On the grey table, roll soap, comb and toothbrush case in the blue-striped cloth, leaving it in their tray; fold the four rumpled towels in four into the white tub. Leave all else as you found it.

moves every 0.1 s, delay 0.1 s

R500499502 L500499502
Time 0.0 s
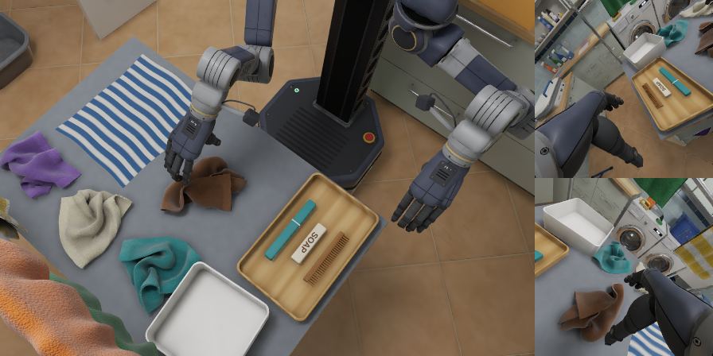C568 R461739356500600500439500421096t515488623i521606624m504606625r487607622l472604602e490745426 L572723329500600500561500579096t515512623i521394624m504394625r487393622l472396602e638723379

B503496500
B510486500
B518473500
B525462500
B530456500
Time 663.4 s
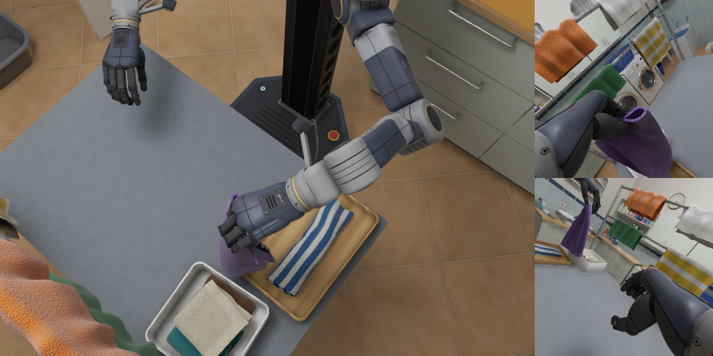C568 R424730394508586449491450414050t515515624i521580625m504580625r488580622l472582609e400726513 L487698306468594489589534530001t515454624i520440628m504436626r487432622l472425609e571706360

L503504486499509500500
L501505487499507500500
L500507487500505500500
L497509489
L495510490
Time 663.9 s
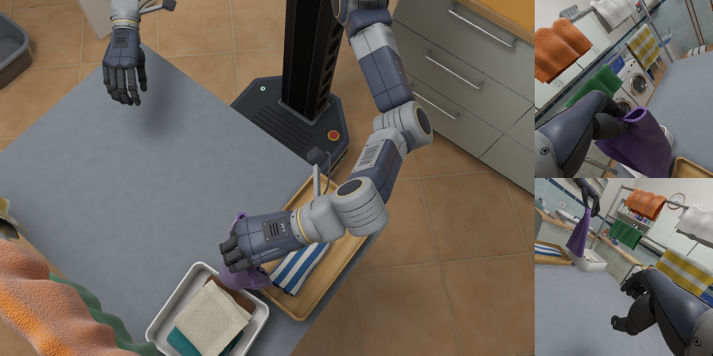C568 R424730394508586449491450414050t515515624i521580625m504580625r488580622l472582609e400726513 L488702298466594493592534517001t515454624i520439628m504436626r487432622l472425609e565704358

L493509490499497500500
L492508490499495501500
L491508490499492502500
L491508488499490502500
L491508488499489503500e499507501
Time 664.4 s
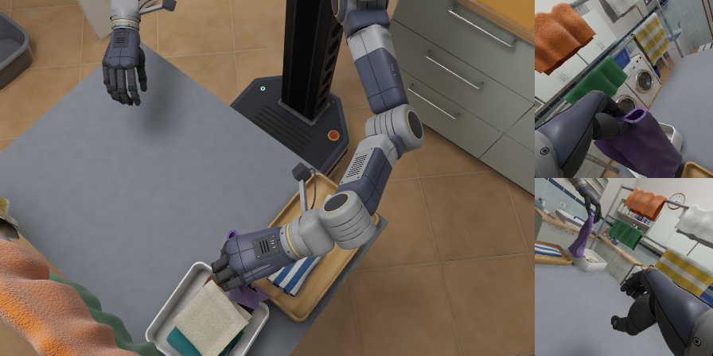C568 R424730394508586449491450414050t515515624i521580625m504580625r488580622l472582609e400726513 L483707291465593490590536526001t515454624i520439628m504436626r487432622l472425609e561705357

L490507488499488503500e500507502
L490507488498488503500e498507501
L489508489498489502500e495506500
L490508489498489502500e495506500
L490509489498489502500e495505500
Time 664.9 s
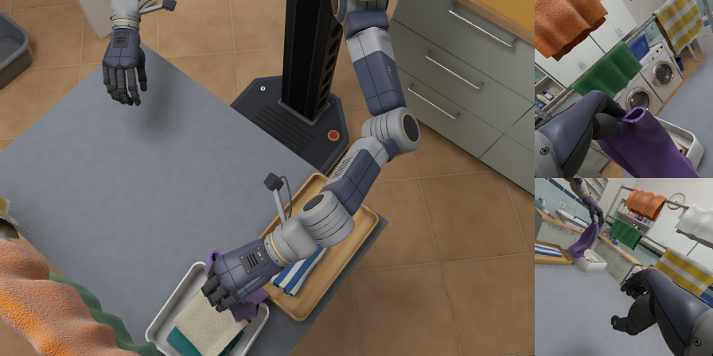C568 R424730394508586449491450414050t515515624i521580625m504580625r488580622l472582609e400726513 L478711283465591480581541543001t515453624i520439628m504436626r487432622l472425609e561709358

L490509489498489502500
L490509489499489502500
L490509489498489502500
L489509489498489502500
L490508490498490502500
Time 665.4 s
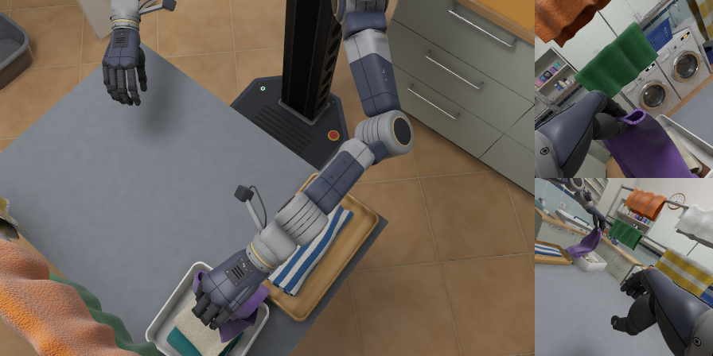C568 R424730394508586449491450414050t515515624i521580625m504580625r488580622l472582609e400726513 L472717276466589470569545557001t514453624i521439628m504436627r487432622l472425609e558712358

L492507491498491502500
L496504495
L499501499500498500500
hold
hold
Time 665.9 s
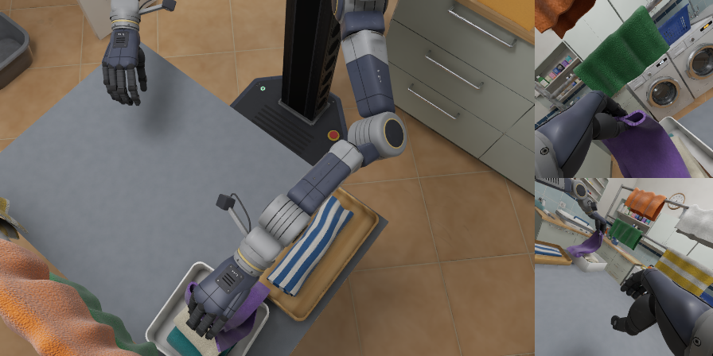C568 R424730394508586449491450414050t515515624i521580625m504580625r488580622l472582609e400726513 L469720272468588466561547564001t514453624i521439628m504435627r487432622l472425609e554713358

hold
hold
hold
hold
L497498498498499501500
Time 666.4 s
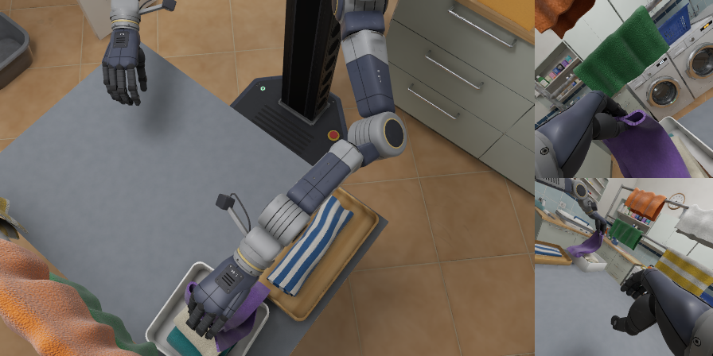C568 R424730394508586449491450414050t515515624i521580625m504580625r488580622l472582609e400726513 L469720272468588466561547564001t514453624i521439628m504435627r487432622l472425609e554713358

L493497494497497502500
L491497493497496503500
L491497492497496503500
L491497492497497503500
L491497493497497503500
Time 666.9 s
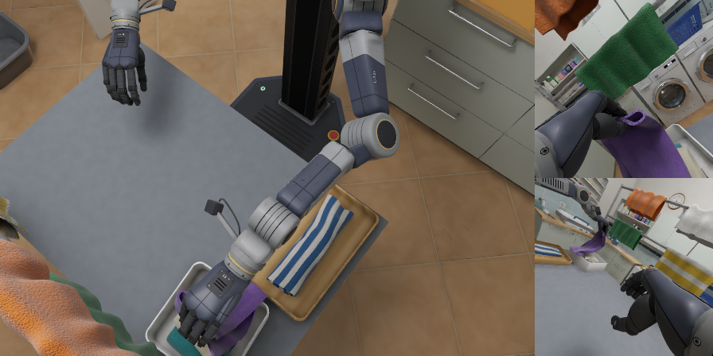C568 R424730394508586449491450414050t515515624i521580625m504580625r488580622l472582609e400726513 L465719268466585460556552565001t514453624i521439628m504435627r487432622l472425609e551713357

L492497493496496503500
L493497494497497502500
L496498497498498501500
L499498500499499501500
hold
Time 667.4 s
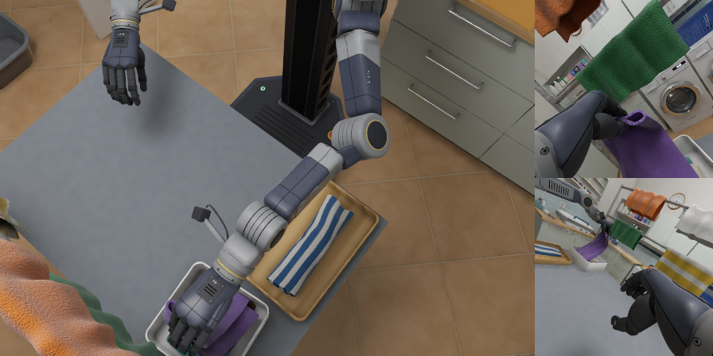C568 R424730394508586449491450414050t515515624i521580625m504580625r488580622l472582609e400726513 L461718264466582455550557565001t514453624i521439628m504435627r487432622l472425609e546712357

hold
hold
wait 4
L497501497498500502500e496498499
L493503493496500503500
L492506492495500503500
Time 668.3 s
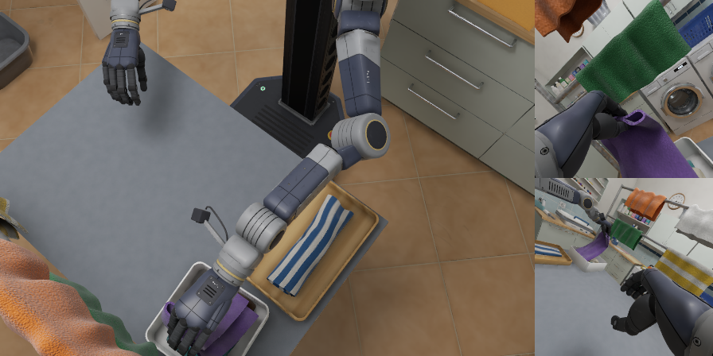C568 R424730394508586449491450414050t515515624i521580625m504580625r488580622l472582609e400726513 L460718263464581453549559564001t514453624i521439628m504435627r487432622l472425609e546712357

L493509493496500503500
L495511495497500503500
L497513497498500502500
L498514498
L499514499499500500500
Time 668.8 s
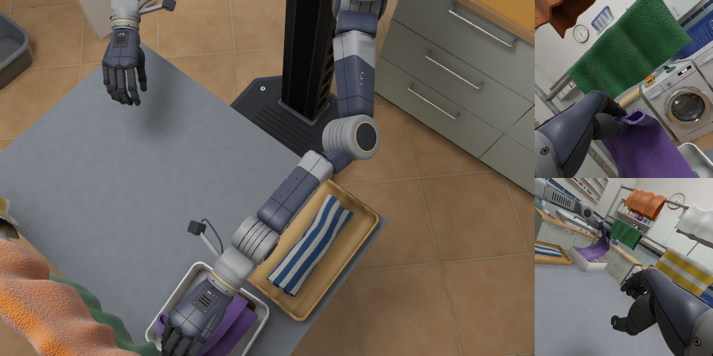C568 R424730394508586449491450414050t515515624i521580625m504580625r488580622l472582609e399726513 L457724259461576449547565560001t514453624i521439628m504435627r487432622l472425609e542714358

L500514502
L502514504500500500500
L505512506502500499500
L507511509502500498500
L508510511502500498500
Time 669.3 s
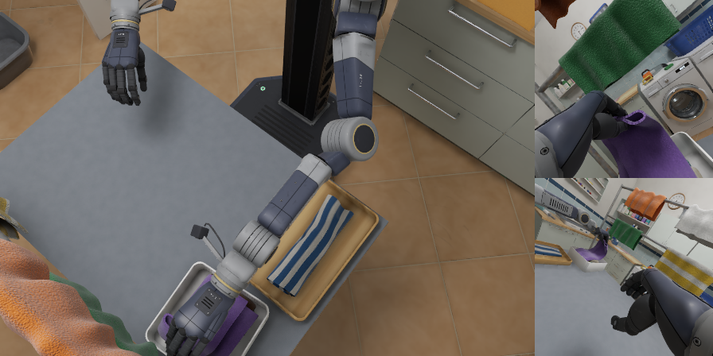C568 R424730394508586449491450414050t515515624i521580625m504580625r488580622l472582609e400726513 L457732260461577450548563561001t514453624i521439628m504435627r487432622l472425609e541718359

L508508511503500498500
L508508511503500498500
L508507511503500498500
L508507512503500498500
L509505512503500498500e510503501
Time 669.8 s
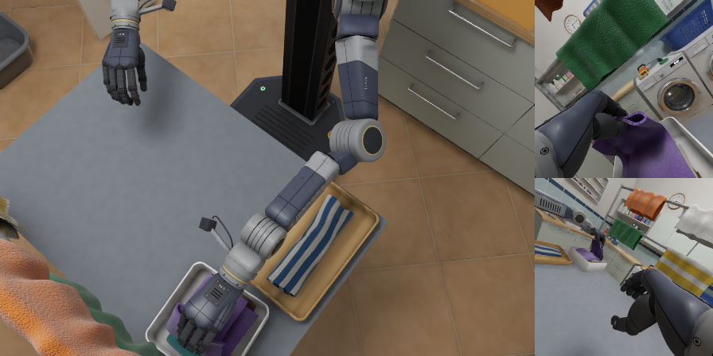C568 R424730394508586449491450414050t515515624i521580625m504580625r488580622l472582609e400726513 L461737266464581454550558564001t514453624i521439628m504435627r487432622l472425609e547723361

L508505511503500498500
L508504509502500498500
L504503507
L502500503
hold
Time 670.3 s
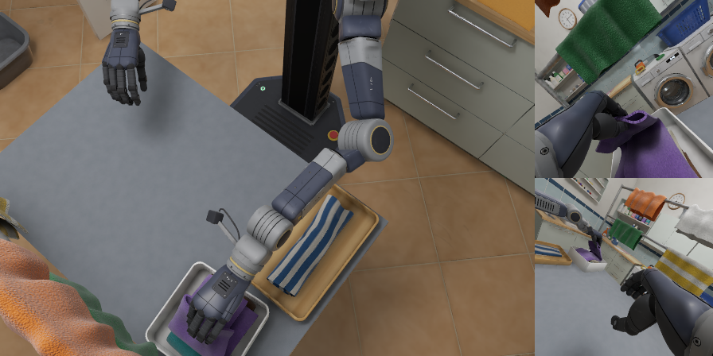C568 R424730394508586449491450414050t515515624i521580625m504580625r488580622l472582609e399726513 L465740270467584456551555566001t514453624i521439628m504435627r487432622l472425609e551726363

hold
hold
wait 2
L503501504
L506504508
L507505510
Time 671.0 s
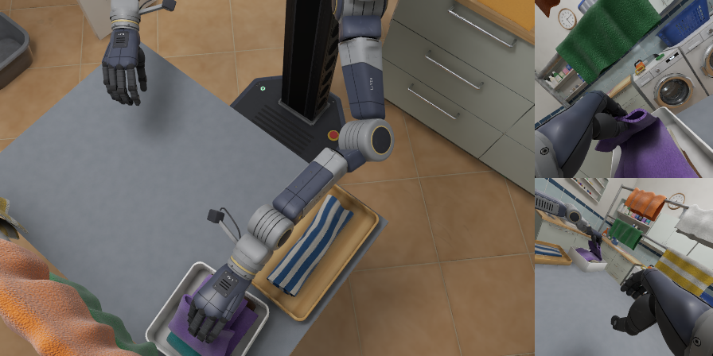C568 R424730394508586449491450414050t515515624i521580625m504580625r488580622l472582609e400726513 L466740271467584456551555566001t514453624i521439628m504435627r487432622l472425609e552726363

L508505509
L507506509499500501500
L507506509
L507506509
L507506509
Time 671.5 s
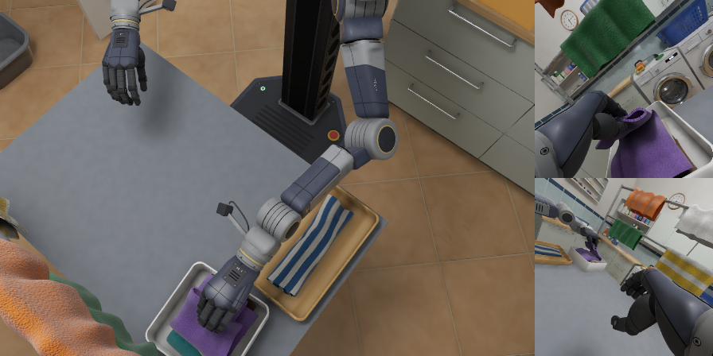C568 R424730394508586449491450414050t515515624i521580625m504580625r488580622l472582609e399726513 L469744276466583455551556565001t514453624i521439628m504435627r487432622l472425609e556732367

L507507508499500500500
L506507508499500501500
L506507508
L505506507
L503503504
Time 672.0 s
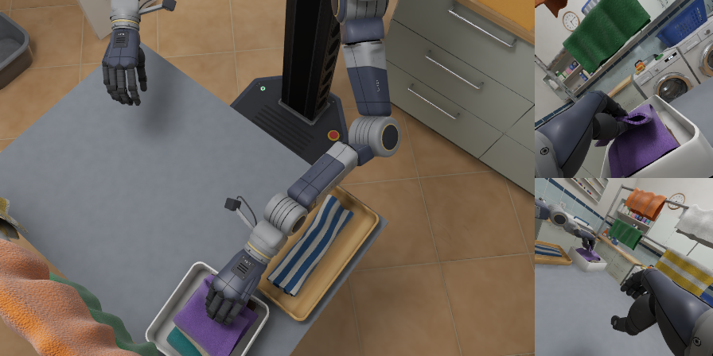C568 R424730394508586449491450414050t515515624i521580625m504580625r488580622l472582609e400726513 L472748279465582455550557565001t514453624i521439628m504435627r487432622l472425609e560738371

L502501502
hold
hold
L501501502498500501500
L502502504497500502500
L503503505497500502500
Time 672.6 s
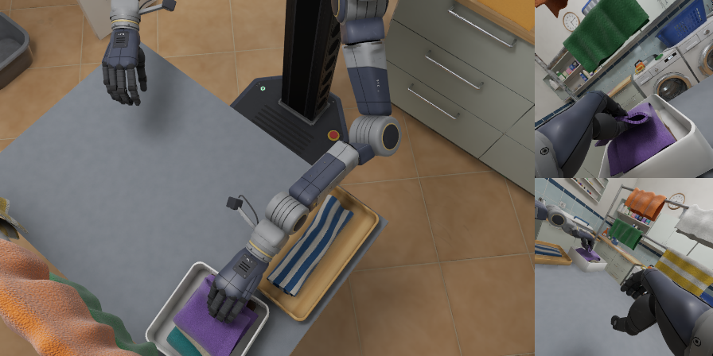C568 R424730394508586449491450414050t515515624i521580625m504580625r488580622l472582609e400726513 L473749280465581454550558564001t514453624i521439628m504435627r487432622l472425609e560739373

L502502504498500502500
hold
L501500502
hold
hold
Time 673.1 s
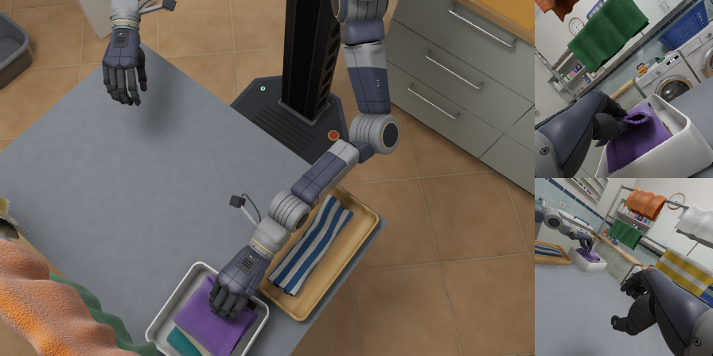C568 R424730394508586449491450414050t515515624i521580625m504580625r488580622l472582609e400726513 L474750281463579451548561563001t514453624i521439628m504435627r487432622l472425609e561742375

Lt505470484i499526490m500507499r500503500l500503500
L500498500t502504498i501500496m500504498r500505500l500510500
L499498499t503526499i501489496m500495498r500496500l500501500
L499497499t503529497i501486494m500491497r500493500l500497500
L499497499t502525498i500487498m500491499
L499498499t499508500i500496501m500496500
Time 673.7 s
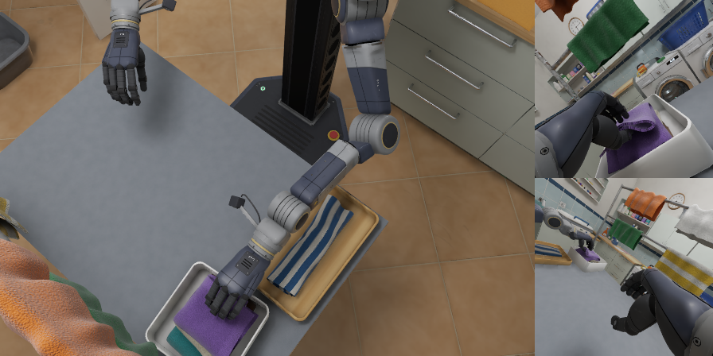C568 R424730394508586449491450414050t515515624i521580625m504580625r488580622l472582609e400726513 L473750281463579451549561563026t516472623i521431624m504432625r487430622l472428609e561742375

L499498499t498499502i500502502
L499497499499500500500i500503502m500500501
L499497499i500502501
L499497500t500499501
L499497500
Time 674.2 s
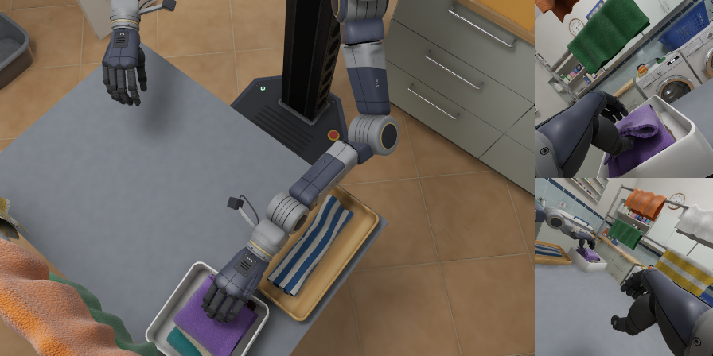C568 R424730394508586449491450414050t515515624i521580625m504580625r488580622l472582609e400726513 L473749280463579451549561562036t515479624i521428625m504428625r487428622l472426609e560741374

L500498500
hold
hold
L503499504501500499500
L506499508503500498500
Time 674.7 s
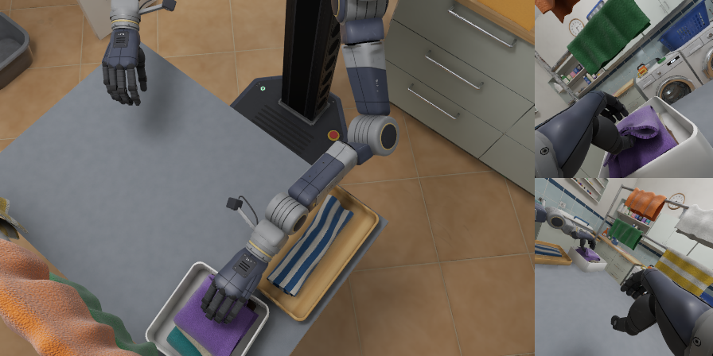C568 R424730394508586449491450414050t515515624i521580625m504580625r488580622l472582609e400726513 L472748280463579451549561562036t515479624i521428625m504428625r487428622l472426609e560740373

L507498509504500498500
L507498509503500498500e507496499
L506498509503500497500e507496498
L506498509504500497500
L506496510504500497500
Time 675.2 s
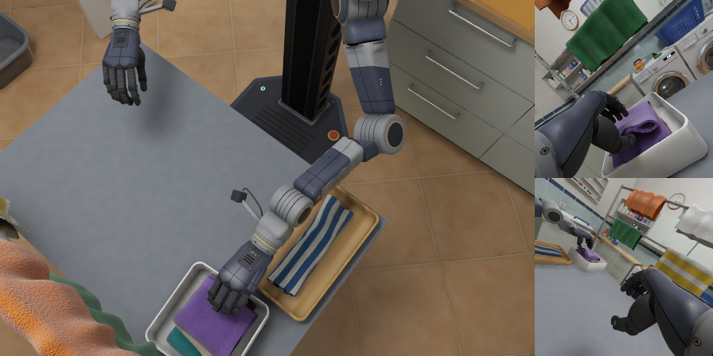C568 R424730394508586449491450414050t515515624i521580625m504580625r488580622l472582609e400726513 L476748284467584456551555566036t515479624i521428625m504428625r487428622l472426609e563740374

L505493510505500497500
L503489510505500496500
L502486509505500496500
L499485511505501496500
L495484512505501496500
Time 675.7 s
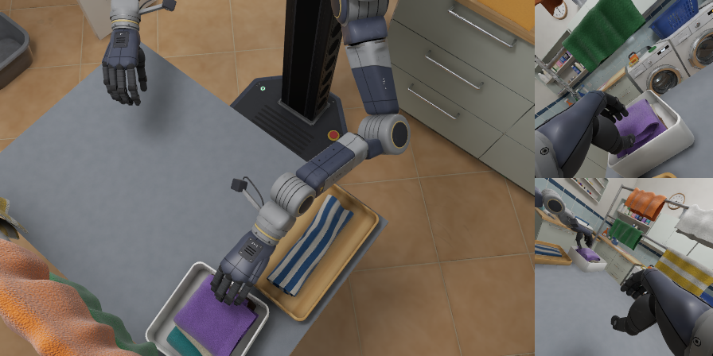C568 R424730394508586449491450414050t515515624i521580625m504580625r488580622l472582609e399726513 L478743289473589464554545571036t515479624i521428625m504428625r487428622l472426609e565737372

L490482515505500496500
L487480518505500496500
L485479520504500496500
L484478521504500497500e488481487
L484479521505500497500
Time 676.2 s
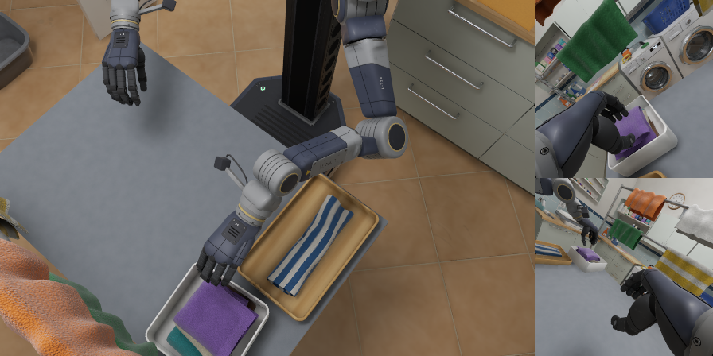C568 R424730394508586449491450414050t515515624i521580625m504580625r488580622l472582609e399726513 L471734298479594472558535574036t515478624i521428625m504428625r487428622l472426609e561730366

L485479520505500496500
L488482517504500497500
L490486513503500498500
L495492508
hold
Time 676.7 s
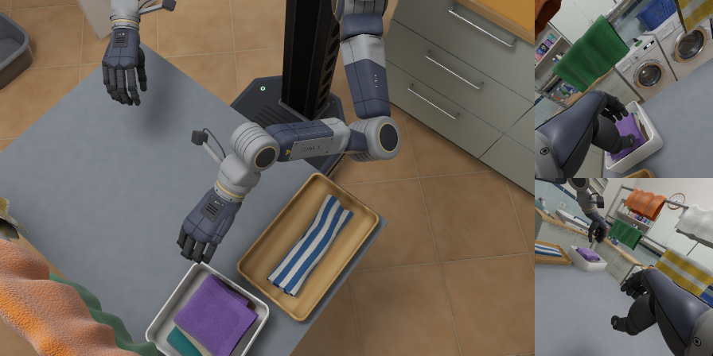C568 R424730394508586449491450414050t515515624i521580625m504580625r488580622l472582609e400726513 L464725307484596479559526576036t515478624i521428625m504428625r487428622l472426609e554721360

hold
hold
hold
R499498504501500500500t500496500i500504500m500504500r500504500l500504500 L504498509t500504500i500496500m500496500r500495500l501495500
R499497507501501500500t500487500i500512500m500512500r500513500l500512498 L508496517t500512500i500487500m500488500r500488500l501487500
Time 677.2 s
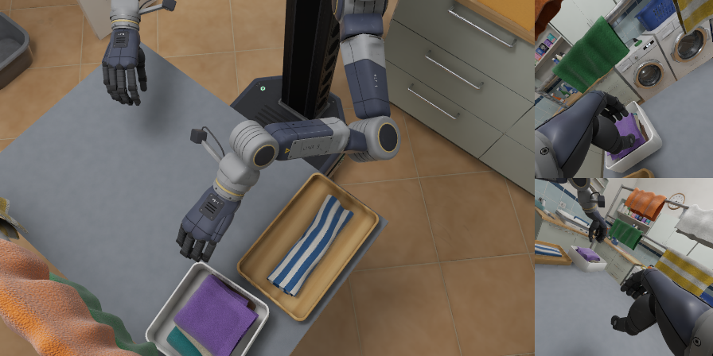C568 R424730394508586449491450414051t515514624i521580625m504580625r488580622l472582609e400726513 L465724308484597479559526576036t515479624i521428625m504428625r487428622l472426609e554720360

R499496509501502500500t500480500i500519500m500520500r500520500l500517495 L511495521499500500500t500520500i500480500m500482500r501485501l500482498
R498496510502502500500t500480500i500519499m500520500r500520500l500516494 L512494521t500525500i500476500m500479501r500479500l500481495
R498497510502502500500t500487499 L511495521m500479500r500481499l500486495e510502502
R498497509501502500500 L510496520500500501500t500512498r500486499e510501502
R498497509501502500500 L510495520499500501500i500496499r500492499l500496498
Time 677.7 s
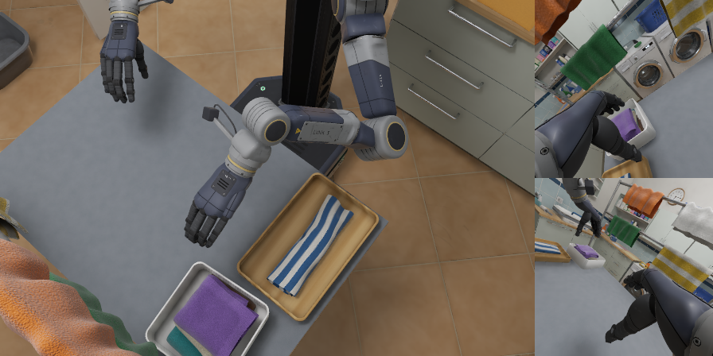C568 R423728399507587451488452413096t515490624i521603625m504604626r488604622l472603603e400725516 L470722319484596478559527576093t515507625i521399626m504399626r487400622l472400605e558723362

R498496509502502500500 L511495521l500498499
R498496509502502500500 L511495521
R498496509501502500500 L511495521500500500500
R498496509501502500500 L511495521
R499497509502502500500 L511495521499500501500
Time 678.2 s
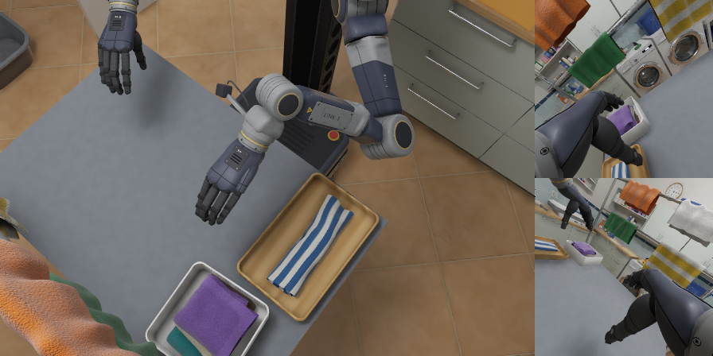C568 R421726403505588453485455412096t515490624i521604625m504604625r488605622l472603603e400723519 L475719330483596477559529576096t515511623i521396625m504395626r487395621l472397603e563725364

R499497509502502499500 L511495521
R498496509501502500500 L510495520e506499501
R498497508501502500500 L509496519500500500500
R499497507501502500500 L509496517
R499498505501501500500 L506497511
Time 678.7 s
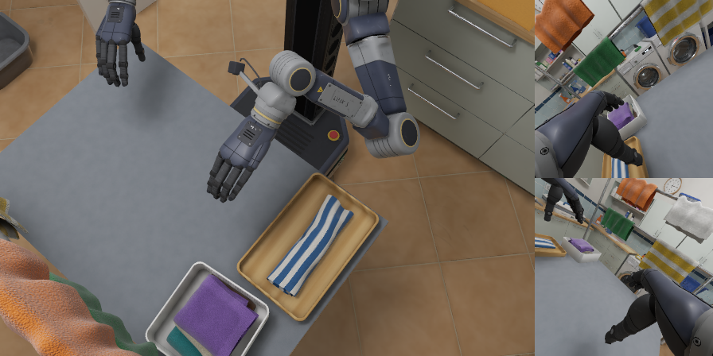C568 R420725408504590456481457412096t515490624i521604625m504604625r488605622l472603603e401721523 L481717340481595475558531575096t515511623i521396625m504395626r487395621l472397603e566726365

hold
hold
hold
hold
hold
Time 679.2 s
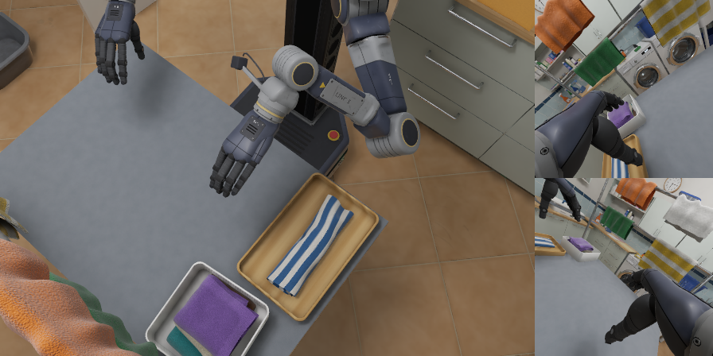C568 R420725408504590456480458411096t515490624i521604625m504604625r488605622l472603603e401721523 L481717342482595476558530575096t515511623i521396625m504395626r487395621l472397603e566726365

hold
hold
hold
hold
hold
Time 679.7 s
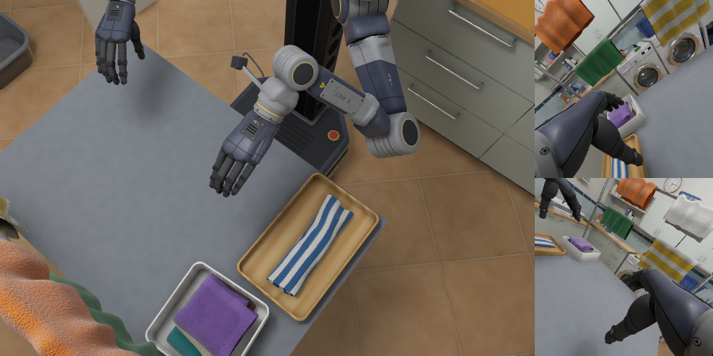C568 R420725409504590456481458411096t515490624i521604625m504604625r488605622l472603603e401721523 L481717342482595476558530575096t515511623i521396625m504395626r487395621l472397603e566726365

hold
hold
hold
hold
hold
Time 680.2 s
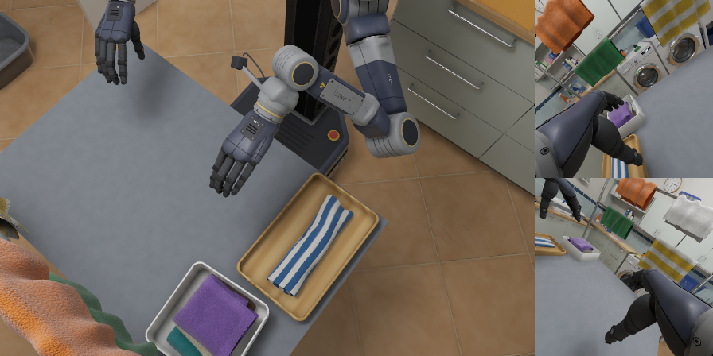C568 R420725409504590456481458411096t515490624i521604625m504604625r488605622l472603603e401721523 L481717342482595476558530575096t515511623i521396625m504395626r487395621l472397603e566726365

done
